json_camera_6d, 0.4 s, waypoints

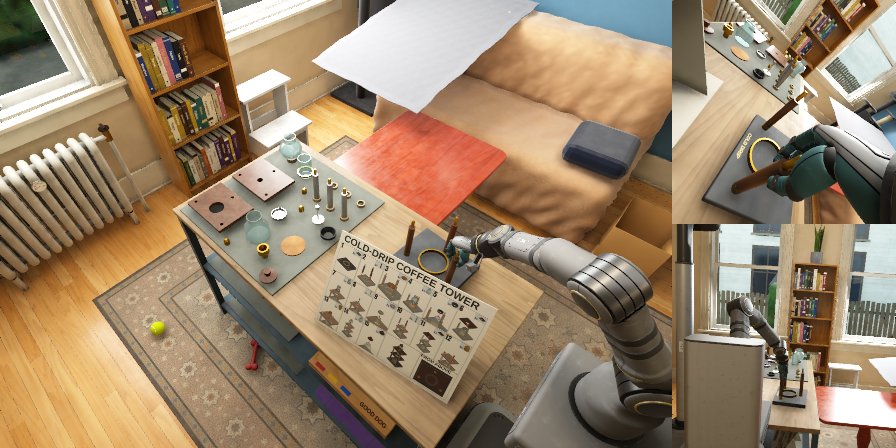R 339 105 1115, 1 68 74, -47 -65 60, 12, tips 12 27 104, 19 53 105, 3 50 104. Base. Camera 1063, -1 -66 -75
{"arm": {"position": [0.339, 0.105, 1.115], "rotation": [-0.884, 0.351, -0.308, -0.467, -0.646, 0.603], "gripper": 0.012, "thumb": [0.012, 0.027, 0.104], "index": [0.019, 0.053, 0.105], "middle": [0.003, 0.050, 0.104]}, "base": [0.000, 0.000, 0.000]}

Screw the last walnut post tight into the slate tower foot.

{"arm": {"position": [0.336, 0.102, 1.114], "rotation": [-0.994, 0.087, -0.060, -0.105, -0.748, 0.656], "gripper": 0.000, "thumb": [0.014, 0.041, 0.100], "index": [0.017, 0.043, 0.102], "middle": [0.004, 0.047, 0.104]}, "base": [0.000, 0.000, 0.000]}
